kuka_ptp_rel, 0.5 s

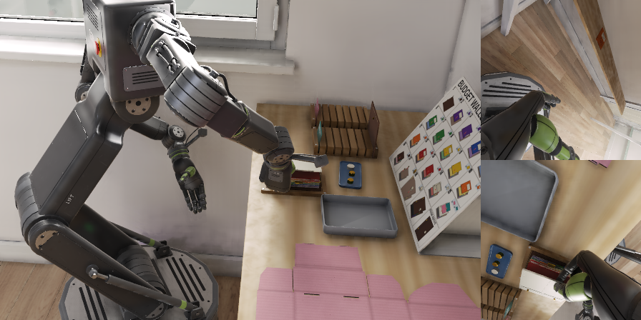R joints 62 102 -104 121 -66 25 -57, 320 -338 846, 63 73 -27, -24 -15 -96, 0, tips 15 42 124, 16 53 125, 7 46 63, -10 43 56, -22 42 51. L joints -19 8 -19 81 67 -59 33, 175 -23 607, -40 -91 -8, -52 16 84, 96, tips 15 12 123, 21 -106 124, 4 -106 125, -13 -107 122, -28 -104 102. Torso joints 409. Base. Camera -338 -1427 1616, 37 78 -51, 91 -41 3

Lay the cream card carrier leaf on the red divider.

R: PTP_REL {A1 -0.20, A2 -0.43, A3 -0.38, A4 -0.31, A5 0.13, A6 -0.55, A7 -0.35}
